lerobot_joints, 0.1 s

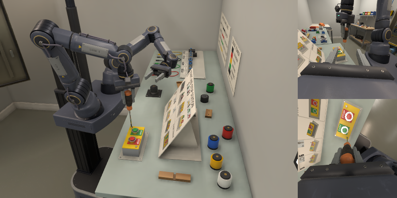R joints -8 2 5 113 -21 72 -104, 347 -209 217, 0 0 -100, -82 -58 0, 32. L joints 47 54 64 108 23 54 73, 386 12 230, -25 -97 -8, -97 25 0, 56. Torso joints 520. Base. Camera 757 -1015 769, -31 80 -52, 94 33 -4
{"right_j1.pos": -8.4, "right_j2.pos": 1.6, "right_j3.pos": 5.1, "right_j4.pos": 112.8, "right_j5.pos": -20.7, "right_j6.pos": 71.7, "right_j7.pos": -104.0, "right_grip.pos": 29, "left_j1.pos": 46.7, "left_j2.pos": 54.2, "left_j3.pos": 63.9, "left_j4.pos": 108.4, "left_j5.pos": 22.8, "left_j6.pos": 54.2, "left_j7.pos": 72.5, "left_grip.pos": 51, "t1.pos": 520.1, "forward.pos": 0.0, "left.pos": 0.0, "turn_left.pos": 0.0}

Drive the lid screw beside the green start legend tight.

{"right_j1.pos": -8.4, "right_j2.pos": 1.6, "right_j3.pos": 5.1, "right_j4.pos": 112.8, "right_j5.pos": -20.8, "right_j6.pos": 71.6, "right_j7.pos": -103.9, "right_grip.pos": 0, "left_j1.pos": 46.7, "left_j2.pos": 54.2, "left_j3.pos": 63.9, "left_j4.pos": 108.4, "left_j5.pos": 22.8, "left_j6.pos": 54.2, "left_j7.pos": 72.5, "left_grip.pos": 51, "t1.pos": 520.2, "forward.pos": 0.0, "left.pos": 0.0, "turn_left.pos": 0.0}
